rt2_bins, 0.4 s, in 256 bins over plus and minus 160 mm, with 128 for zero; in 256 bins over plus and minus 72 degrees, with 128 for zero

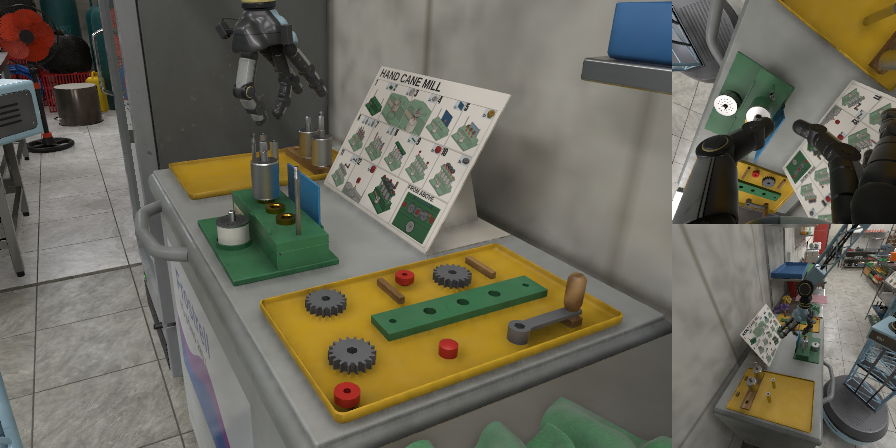R 446 -375 1081, 7 -2 -100, 94 -33 7, 23, tips 0 -25 176, 30 123 158, 0 22 178, -30 123 158. Base. Camera -493 -784 1286, 88 26 -39, 29 -96 0

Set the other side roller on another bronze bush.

0 216 141 128 128 128 129 215 128 128 128 128 129 128 128 128 128 128 128 128 128 128 128
